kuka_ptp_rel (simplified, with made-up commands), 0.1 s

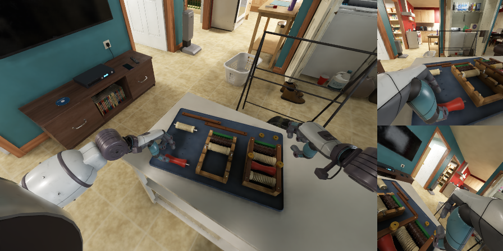R joints 63 69 -64 126 23 -36 53, 640 -207 961, 34 17 -92, 83 41 38, 11, tips 24 36 134, 26 81 135, 8 55 93. L joints -2 45 1 130 48 -48 36, 491 243 853, 6 -52 -85, -100 -2 -6, 25, tips 21 -26 153, 22 -90 154, 9 -54 92. Torso joints 506. Camera 171 28 1472, 61 23 -76, 36 -93 0

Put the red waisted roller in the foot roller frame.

R: PTP_REL {A1 0.01, A2 -0.04, A3 0.00, A4 0.02, A5 -0.01, A6 -0.07, A7 -0.01}
R: GRIP(11.1)
L: PTP_REL {A1 0.10, A2 -0.54, A3 -0.46, A4 0.44, A5 -0.93, A6 -0.39, A7 0.44}
